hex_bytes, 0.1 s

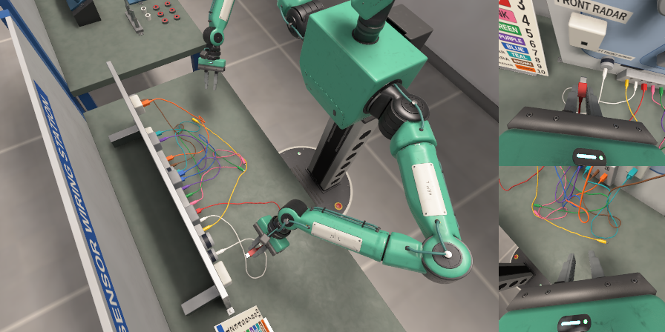R -138 1037 965, -9 82 -57, -99 0 15, 27. L 50 1001 234, -50 81 -31, -54 -1 84, 16. Base. Camera 1216, 3 88 48, 100 -3 0

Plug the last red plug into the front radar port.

801803803800800800C1F88C7DB8717E280881FFFF800800800
